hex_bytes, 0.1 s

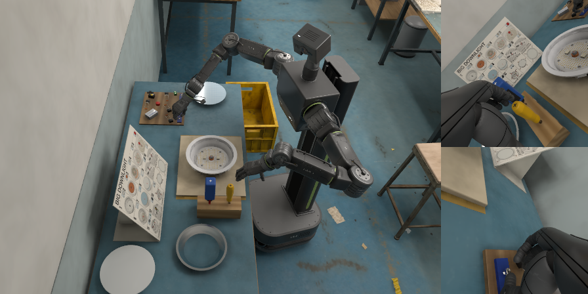R -155 1397 1489, -17 98 7, -68 -7 -73, 9, tips 14 24 90, 15 54 92, 5 37 62, -9 34 56, -18 33 50. L 179 1173 921, 0 100 0, 99 0 -15, 81, tips 13 10 103, 18 -89 104, 3 -90 105, -11 -90 102, -24 -88 86. Base. Camera 1410, 4 74 68, 100 -5 0

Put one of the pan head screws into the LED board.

7FD7F7821800800800E2B800800800800800800800800800800800800800800800800800800800800800000800800800800800800800800800800800800800800800800800800
